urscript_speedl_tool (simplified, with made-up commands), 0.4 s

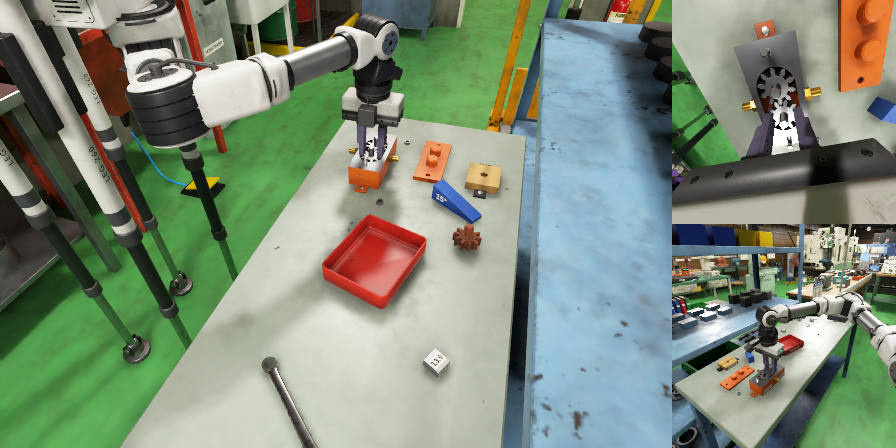R 56 479 722, 0 100 -1, 94 0 -35, 28. Base. Camera 536, -3 69 72, 100 4 0

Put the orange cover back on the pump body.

speedl(in_tool([0.003, 0.004, -0.045, 0.00, 0.00, 0.00]), a=5)
rq_move(97)
set_base([0.000, 0.000, 0.000])
